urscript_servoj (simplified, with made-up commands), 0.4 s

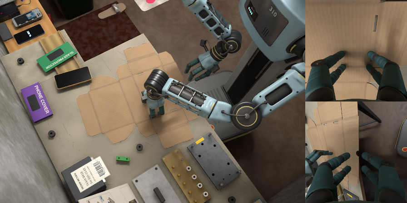R joints 97 0 -121 125 51 -83 -45, 336 16 54, 56 0 -83, -83 0 -56, 26, tips 19 -21 131, 19 21 131, -19 21 131, -19 -21 131. L joints 65 18 -76 71 66 -87 -40, 536 80 17, 1 0 -100, 0 100 0, 50, tips 18 33 132, 19 -33 131, -19 -33 131, -19 33 131. Torso joints 703. Base. Camera 745 471 1114, -18 -35 -92, -93 35 5
right: servoj([1.6966, 0.0019, -2.1068, 2.1832, 0.8820, -1.4561, -0.7877])
right: rq_move(197)
right: set_thumb([0.019, -0.021, 0.131])
right: set_index([0.019, 0.021, 0.131])
right: set_middle([-0.019, 0.021, 0.131])
right: set_ring([-0.019, -0.021, 0.131])
left: servoj([1.1388, 0.3206, -1.3295, 1.2356, 1.1443, -1.5133, -0.6943])
left: rq_move(141)
left: set_thumb([0.018, 0.033, 0.132])
left: set_index([0.019, -0.033, 0.131])
left: set_middle([-0.019, -0.033, 0.131])
left: set_ring([-0.019, 0.033, 0.131])
set_torso([0.703])
set_base([0.000, 0.000, 0.0000])

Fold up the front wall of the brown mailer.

right: servoj([1.6966, 0.0010, -2.1107, 2.1862, 0.8732, -1.4592, -0.7804])
left: servoj([1.1295, 0.3589, -1.3586, 1.3233, 1.1584, -1.5145, -0.6388])
left: rq_move(140)
left: set_thumb([0.018, 0.033, 0.131])
left: set_middle([-0.019, -0.033, 0.132])
set_base([0.000, 0.000, 0.0001])
